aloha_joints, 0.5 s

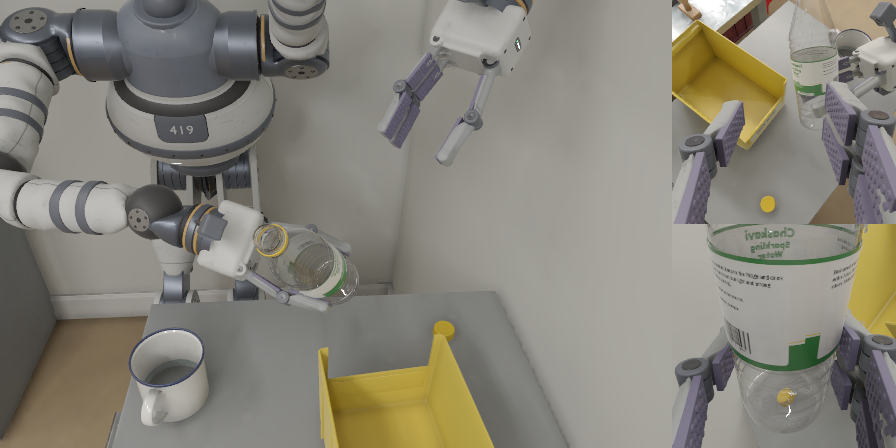R joints 90 5 104 80 -131 -16 -123, 520 235 175, 40 91 -14, 66 -39 -64, 58. L joints 156 -6 -73 78 87 -106 73, 496 333 342, 46 -52 -72, -74 -67 0, 56. Torso joints 380. Camera 973 196 590, -80 8 -60, 8 100 3
[2.725, -0.106, -1.278, 1.357, 1.517, -1.857, 1.282, 0.46, 1.571, 0.089, 1.819, 1.402, -2.279, -0.279, -2.147, 0.49, 0.380]

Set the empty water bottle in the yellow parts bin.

[2.725, -0.105, -1.278, 1.356, 1.517, -1.858, 1.282, 0.47, 1.651, -0.102, 1.668, 1.188, -2.598, -0.275, -2.346, 0.46, 0.380]
